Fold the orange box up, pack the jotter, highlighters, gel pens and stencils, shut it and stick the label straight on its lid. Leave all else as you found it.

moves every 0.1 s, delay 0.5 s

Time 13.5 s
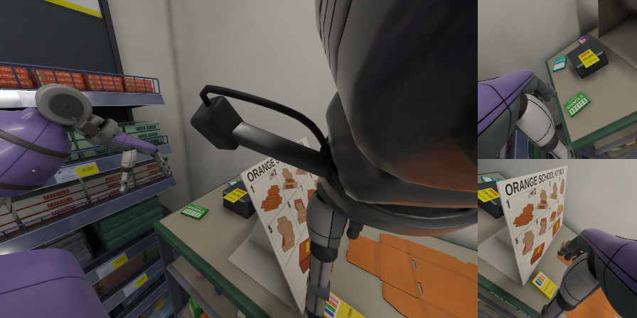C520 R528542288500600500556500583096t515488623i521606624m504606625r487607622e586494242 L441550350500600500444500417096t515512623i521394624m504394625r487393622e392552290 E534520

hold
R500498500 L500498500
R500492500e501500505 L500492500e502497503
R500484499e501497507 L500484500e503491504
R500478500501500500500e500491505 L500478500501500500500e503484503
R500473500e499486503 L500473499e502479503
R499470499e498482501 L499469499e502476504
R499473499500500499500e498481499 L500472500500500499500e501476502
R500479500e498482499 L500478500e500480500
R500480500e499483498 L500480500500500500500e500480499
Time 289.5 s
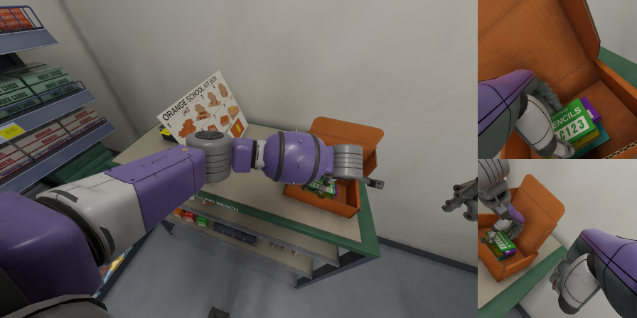C546 R612577291500598521500479598000t521544580i517548625m506543575r490540566e617506189 L574613334500600501459501409055t515495624i521426625m504425626r488429622e488561313 E520546

Lt500497500i500493500m500495499r500488500
Lt500495500i500500501r500498500
Li500503500m501500500r500503500
Lm501500500r500504500
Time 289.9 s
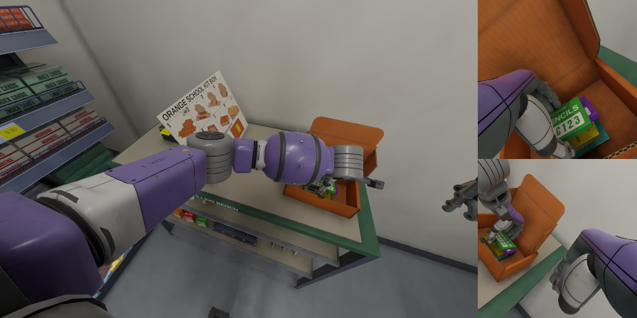C546 R612577291500598521500479598000t521544580i517548625m506543575r490540566e617506189 L574614334500600500459500409062t515497624i521420625m504419626r488424621e488561313 E520546

Lm501500500
hold
Lm500501500
hold
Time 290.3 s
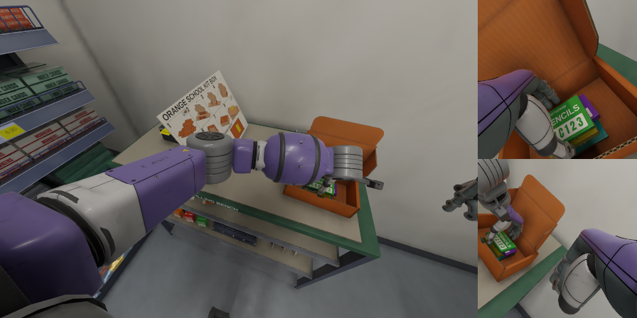C546 R612577291500598521500479598000t521544580i517548625m506543575r490540566e617506189 L574614334500600500459500409067t515494624i521412626m504413625r488410622e488561313 E520546

Rt500500502i500503501
Rt499498518i499517504m499501511r500499505
Rt496481538i500532504m498510531r499500525
Rt495458541i502549499m498538547r498526550
Rt495447526i504538498m498560539r498554551
Rt497461508i504529495m500546520r498565530
Rt499480498i503514496m501527502r500538509
Rt500493498m500512499r500519498
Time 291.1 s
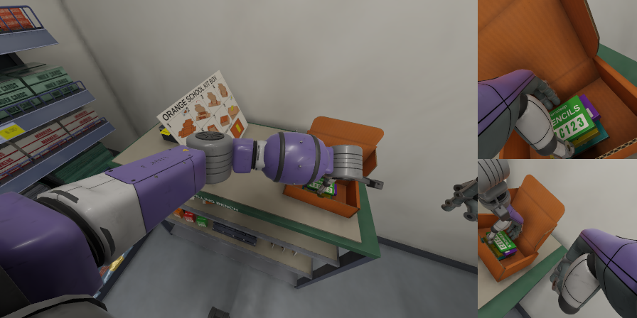C546 R612577291500598521500479598000t521544590i516558627m506543581r490539568e617506189 L574614334500600500459500409064t515493624i521414625m504414625r488413622e488561313 E520546

Rt500496499r500508498
R499503502501496501500t500508501i500491501m500493500r500500498 L499493498
R499509505502490502500t500515501i500485501m500488500r500491499e506517502 L497479493
R500513508504485502500t500515501i500485501m500488500r500488500 L495468490
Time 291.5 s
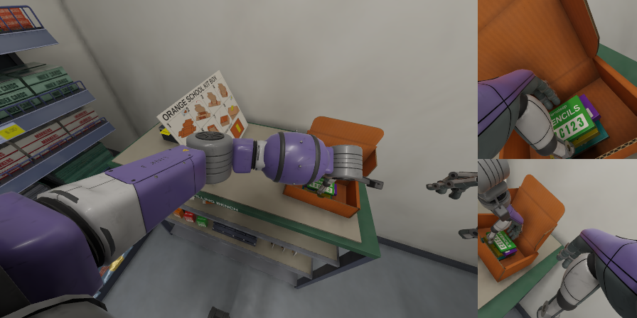C546 R612577291500598521500479598091t515493624i520602625m504597626r488595624e617506189 L574614334500600500459500409064t515493624i521414625m504414625r488413622e488561313 E520546

R499515510505482503500t500512500i500487500m500489500r500488500 L494464488501500500500
R497518512506478504500t500506500i500494500m500495500r500489500 L494455487502501498500e494480509
R495522515507474504500t500505500i500496500m500495500r500495500 L493448486503501497500e494476509
R495524518509471505500m500499500r500496500 L495439495503501495500e494473509
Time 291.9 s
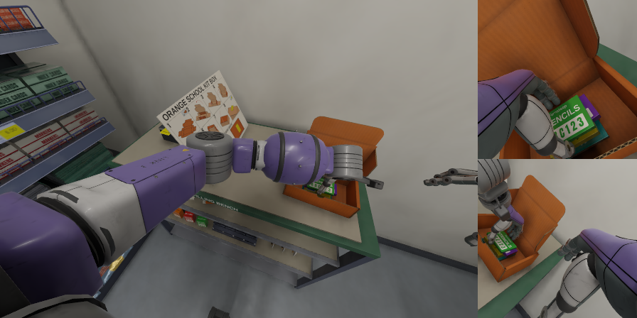C546 R612578292498598521497479598093t515493624i521600625m504601625r488603622e618509190 L574612334500600500459500409064t515493624i521414625m504414625r488413622e487560314 E520546

R496525519509470505500t500508500i500496500m500498500 L500437508502501492500e494473509
R496526519509469505500t500501500i500499500m500497500 L504435518501501490500e494472508
R496527519509468505500t500504500i500497500m500498500 L506435522500501490500e496472506
R496526519509469505500t500497500i500501500m500498500 L517446526500501491500
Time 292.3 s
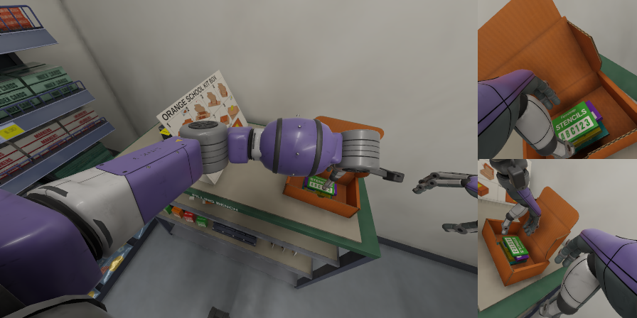C546 R611583295489596526476472593066t515506624i521586625m504589625r488589622e621525190 L572598329501600501459502409064t515493624i521414625m504414625r488413622e485555317 E520546

R496527518508470505500 L533464530500500494500
R497520513506478503500i500502500m500499500 L541482527500500497500
R498510506502489501500 L538494521e531481486
L525499513e520483490
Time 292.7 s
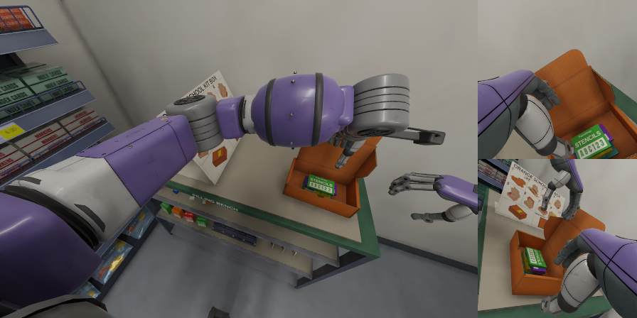C546 R608594303469591528443459571058t515512624i521583625m504587625r488585622e623550204 L572572331512599505458510410064t515493624i521414625m504414625r488413622e482544320 E520546

L511500506e508491495
hold
L500502501
hold
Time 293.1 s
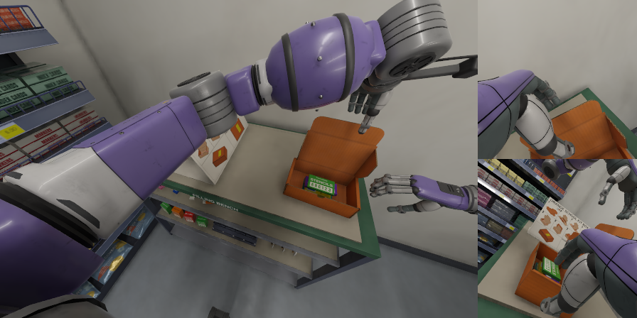C546 R606603310452584523424447537059t515510624i521584625m504585625r488585622e616565230 L583555342521598504459513410064t515493624i521414625m504414625r488413622e490535318 E520546

hold
R501499500
R501499500 L501500500
R501499500
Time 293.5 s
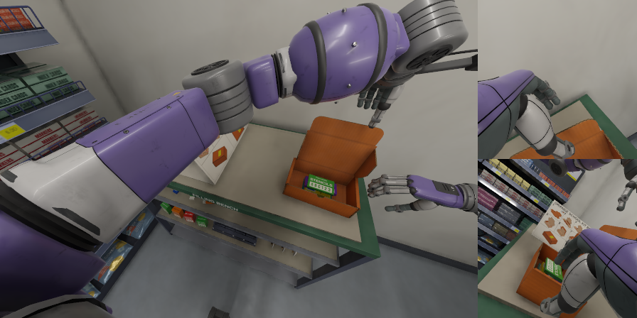C546 R606604311452585522423447535060t515509624i521584625m504585625r488585622e616565232 L590555346521598505459513410064t515493624i521414625m504414625r488413622e496530315 E520546

hold
hold
hold
R498509506 L500507501t500496500i500504500m500503500r500503500e498499501
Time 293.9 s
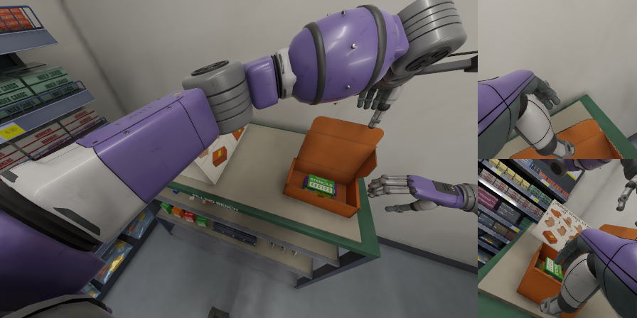C546 R606604310452585522423447535060t515509624i521584625m504585625r488585622e616565232 L590555346521598505459513410064t515493624i521414625m504414625r488413622e496530315 E520546

R495518512 L501514503t500490500i500510500m500509500r500509500e497497502
R495521512 L501517503t500487500i500513500m500512500r500512500e496497502
R497518507 L500517502t500488500i500512500m500512500r500512500e496497502
R500512503 L500515500t500490500i500504500m500510500r500510500e496496502
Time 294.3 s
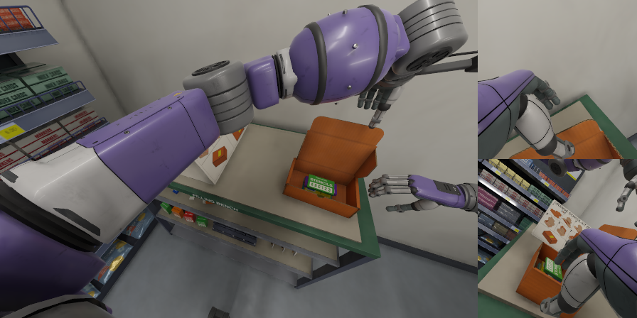C546 R606604310452585522423447535060t515509624i521584625m504585625r488585622e616565232 L590555346521598505459513410064t515493624i521414625m504414625r488413622e496530315 E520546

R500511500 L500516499t500498500i500504500m500505500r500505500e497496501
R500506500 L500514499t500498500i500503500m500504500r500503500e498499501
L500511500t500501500i500500501m499500500
Rm500498500 L500508501t501495499i500502500m500502500
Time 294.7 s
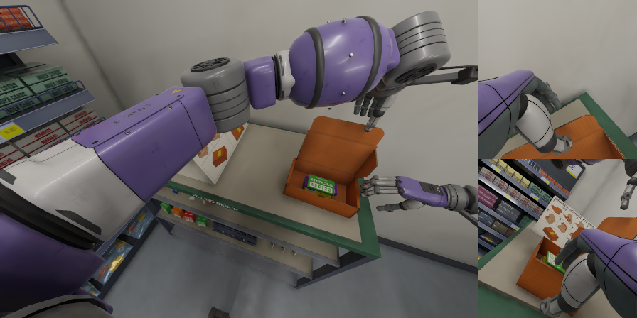C546 R605611314452585522423447535060t515509624i521584625m504585625r488585622e613568238 L590561346521598505459514410040t515481624i521427625m504425625r488425622e495529316 E520546

Rm500497500 Lt500499500m500501500
Ri500499500 Lt500497500i500504499
Rm500496501 Lt501491498i500507498m500503499
Ri500498500 Lt500499500i500501500m500501500
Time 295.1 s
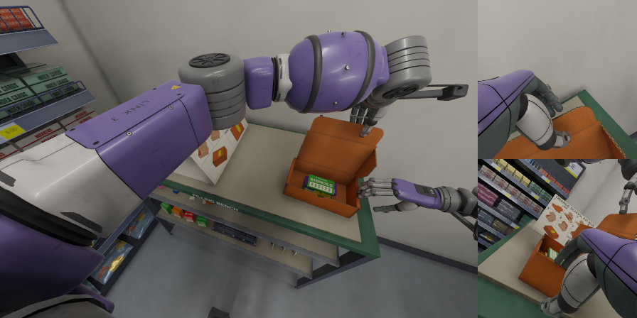C546 R605613315451584523423446535061t515509624i521585625m504586625r488585622e612568239 L590566346521598505459514410032t515477624i521431625m504431625r488430622e494528316 E520546

Rm499495501 Li500498501m500499501
L500500501
L500500502
hold
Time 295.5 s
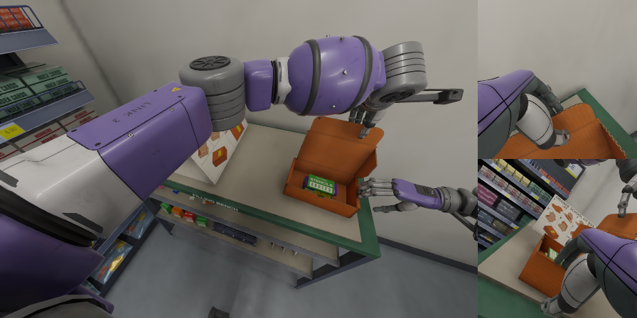C546 R605613315451584523423446535061t515509624i521585625m504586625r488585622e612569239 L590567346521598505459513410025t515473624i521434625m504432625r488431622e494529316 E520546

Ri500499501m500495500 L500500501
Rm500494500
hold
Lt500496501i500506500m500506500r500505500
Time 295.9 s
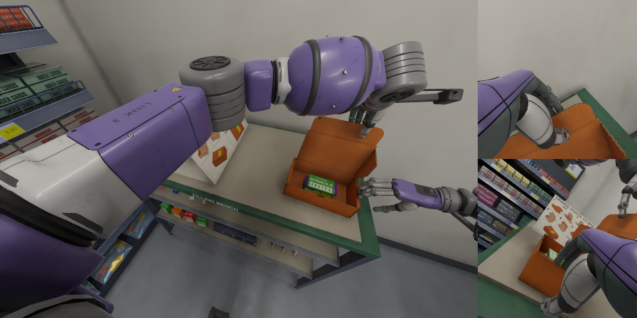C546 R605613315451584523423446535061t515509624i521584625m504586625r488585622e612569239 L590567347521598505459513410027t515474624i521432626m504432626r488431622e494529316 E520546

Rm500494500
Lt500496500i500506499m500506499r500505500
Ri500499499m500493500 Lt500495500i500506500m500506500r500505500
Lt500494500i500505500m500506500r500505500
Li500504500m500505500r500505500
Lt500495500i500506500m500506500r500505500
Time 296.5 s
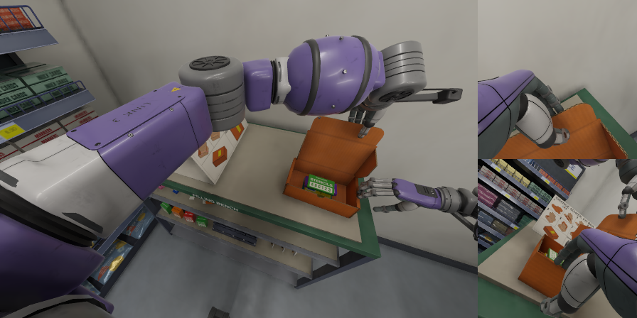C546 R605613315451584523423446535060t515509624i521584626m504586625r488585622e612569239 L590567347521598505459513410023t515473624i521434626m504434626r488433622e494529316 E520546

Lt500494500i500505500m500506500r500505500
Lt500494500i500506500m500506500r500505500
Rm500493500 Lt500494499m500504499r500505500
Lt500493497i500504498m500503498r500508500
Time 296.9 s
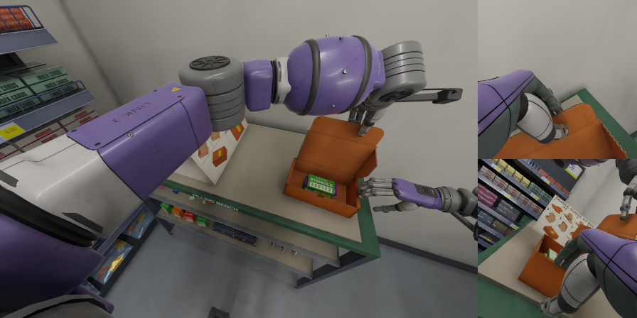C546 R605612315451584523423446535060t515509624i521584625m504585625r488585622e612569239 L590567347521598505459513410010t515467625i521442626m504442626r488439622e494529316 E520546

Lt502481492i499510495m500506496
Ri500500501 Lt503471486i498516492m501509495r500505498
Lt504469484i498516492r501506497
Lt504469485r501507497
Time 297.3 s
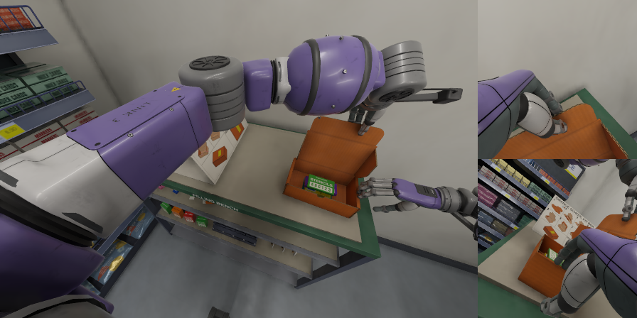C546 R605612315451584523423446535060t515509624i521584625m504585625r488585622e612569239 L590567347521598505459514410000t515462625i521447626m504447626r488446622e494529316 E520546

Rm499492499 L498500496507500497500m500509495r501506497
L494502486519500492500t502470485i495515493r501506497
Ri500501499 L492504481528500487500r501506497
L493506485530500485500
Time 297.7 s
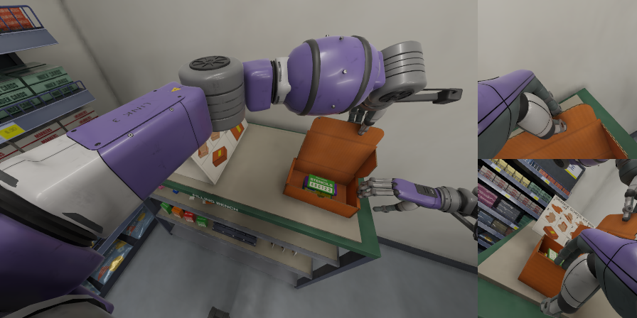C546 R605612315451584523423446535060t515509624i521584626m504585626r488585622e612569239 L590567347521598505458513410000t515460624i519448625m505448625r487448622e494529316 E520546

L495509490531500485500e495520501
L496513492531499486500t503471486i501518492r502508496e502522498
Rm500493500 L496518492530499487500e507527495
L497522492529499487500e511532492
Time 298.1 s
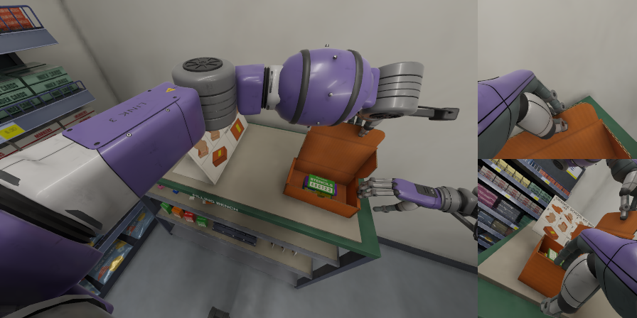C546 R605612315451584523423446535060t515509624i521584626m504585625r488585622e612569239 L589568344528594521460531414000t516461624i523448625m505449625r487449622e490530318 E520546

Rm501493500 L498526494528499487500r502507497e513535488
L498529496527499487500e512542484
L499529497525500488500e509549480
L500527499525500489500e508551476
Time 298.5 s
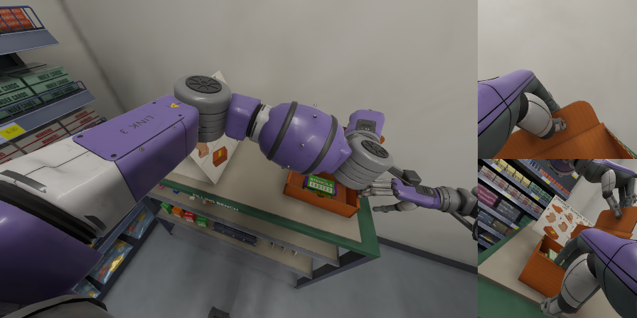C546 R605613315451584523423446535060t515509624i521585625m503584625r488585622e612569240 L587569340547563561473577442000t516459624i519446626m504447626r486448623e488540319 E520546

L501525501523499490500e510547472
L502523502519499491500t504471485i501517492e513539470
L502518502514500493500e512528475
L501511502e506514486
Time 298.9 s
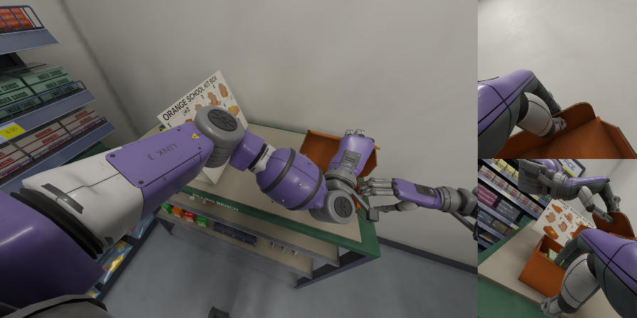C546 R605613315451584523423446535060t515509624i521585625m504585625r488585622e612569239 L586575338555530578487595472000t516459624i519447625m504447626r486447623e491550316 E520546

Li503515493m500510495r502507497
hold
hold
L499503499493498503500t502484494i501508497m501506498r501504499
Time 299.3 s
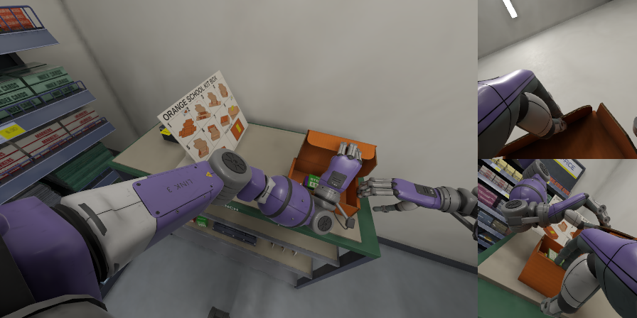C546 R605613315451584523423446535060t515509624i521585625m504585625r488585622e612569239 L586582338557494582503600506000t515460624i517448625m504447626r486447623e496571303 E520546

L497499496487496506500t500501500i499501500m501501500r500501500e481502511
Rm501492499 L497494498480497509500i499500500m501500500r500499500e473504515
L499489502476498510500t500502500i499499500m501499500r500499499e473499516
L500486505475499511500i499499499m500498499r500499499
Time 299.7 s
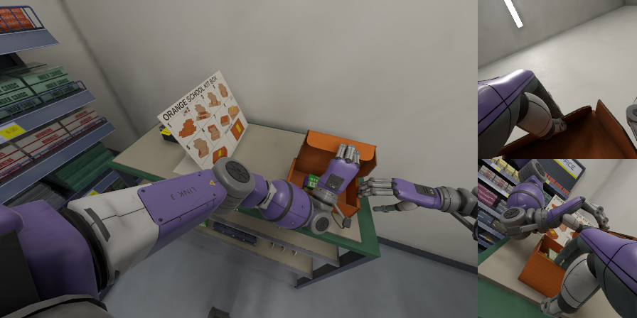C546 R605613315451584523423446535060t515509624i521585625m504585625r488585622e612569240 L586582338557492582504600508000t515460624i518448625m503446626r487446623e497572302 E520546

L501487507475500512500t500502499i499498499m500498499r500498499
L503490507476501511500t500508500i500491499m500491499r500492499
Rm500492500 L504492508476500511500t500513500i502484499m500487500r500486499e497484510
L505496510476500511500t500517501i502480500m500489500r501479498e501483508
